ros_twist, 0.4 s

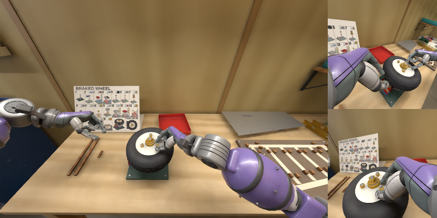R 450 23 992, 5 73 -69, 100 1 8, 12, tips 16 28 124, 15 65 126, 6 44 74, -10 40 66. L 453 247 1046, -32 -67 -67, -90 43 0, 9, tips 15 -30 125, 15 -64 125, 6 -44 74, -10 -40 66. Base. Head 0 34. Camera 164 0 1359, 83 0 -56, 0 -100 0

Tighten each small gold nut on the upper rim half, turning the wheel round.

right_twist: {linear: {x: 0.000, y: 0.000, z: 0.000}, angular: {x: 0.00, y: 0.00, z: 0.00}}
right_gripper: {position: 0.003}
right_thumb: {thumb_x: 0.023, thumb_y: 0.016, thumb_z: 0.003}
right_index: {index_x: 0.000, index_y: -0.016, index_z: -0.002}
right_middle: {middle_x: 0.000, middle_y: 0.000, middle_z: 0.000}
right_ring: {ring_x: 0.000, ring_y: 0.000, ring_z: 0.000}
left_twist: {linear: {x: 0.000, y: 0.000, z: 0.000}, angular: {x: 0.00, y: 0.00, z: 0.00}}
left_gripper: {position: 0.009}
left_thumb: {thumb_x: 0.000, thumb_y: 0.000, thumb_z: 0.000}
left_index: {index_x: 0.000, index_y: 0.000, index_z: 0.000}
left_middle: {middle_x: 0.000, middle_y: 0.000, middle_z: 0.000}
left_ring: {ring_x: 0.000, ring_y: 0.000, ring_z: 0.000}
cmd_vel: {linear: {x: 0.000, y: 0.000}, angular: {z: 0.000}}
head: {pan: 0.00, tilt: 0.00}
